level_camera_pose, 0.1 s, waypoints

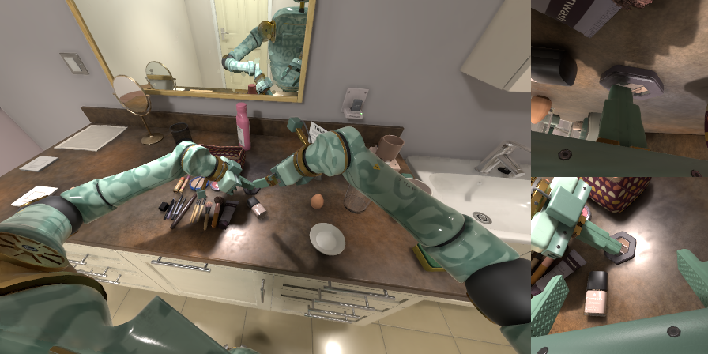R 21 342 373, -52 69 50, 69 0 72, 110. L -51 445 420, 65 72 23, -33 1 94, 0. Camera 471, 0 69 72, 100 0 0
R505586343448569550569500572110 L487611355565572523467501594000

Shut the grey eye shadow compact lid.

R505586343448570549569499573110 L487609355565573522466501594000
